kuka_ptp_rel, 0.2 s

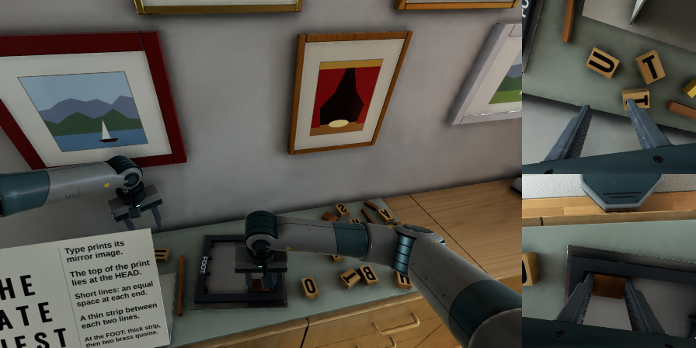R joints 52 28 -74 114 -125 99 -91, 509 -92 31, 3 -1 -100, 18 98 0, 49. L joints 87 31 -108 78 -97 67 -106, 742 235 80, 11 5 -99, -40 92 0, 61. Torso joints 895. Base. Camera 166 -18 719, 77 -16 -62, -20 -98 0

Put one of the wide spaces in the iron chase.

R: PTP_REL {A1 0.02, A2 0.02, A3 0.01, A4 -0.12, A5 0.02, A6 -0.09, A7 -0.12}
R: GRIP(40.9)
L: PTP_REL {A1 -0.84, A2 2.52, A3 0.52, A4 -0.81, A5 1.47, A6 -0.23, A7 -4.50}
